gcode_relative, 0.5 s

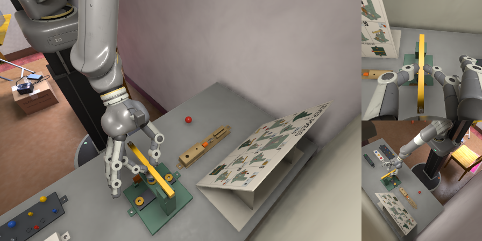R 617 -7 210, 60 -3 -80, 4 -100 7, 8, tips 0 -18 175, 30 99 175, 0 14 177, -30 95 176. Camera 860 -82 667, -51 39 -76, 61 79 0

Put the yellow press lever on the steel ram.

G91 G1 X0.1 Y-0.4 Z-7.8 A0.0 B0.0 C0.0 S0.0
